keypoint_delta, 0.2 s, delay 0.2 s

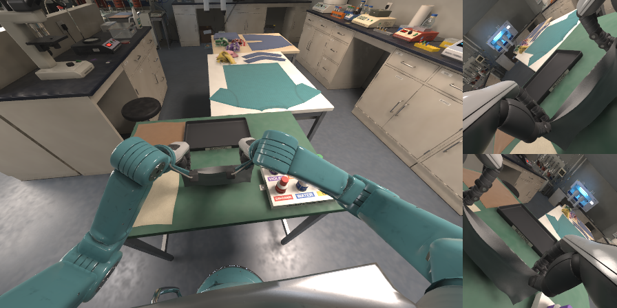R 46 407 300, 0 100 7, -19 -6 98, 0, tips 16 37 124, 21 52 126, 4 53 124. L -143 406 283, -1 100 7, -3 7 -100, 1, tips 15 -37 124, 20 -52 126, 5 -54 124. Base. Head -8 50. Camera 1334, 0 77 64, 100 0 0

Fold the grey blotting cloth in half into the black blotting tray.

R501487500500501509501501500t502516494i499488495m500497498 L500488499500499509500499500t502485495i500514494m500504498 E499500
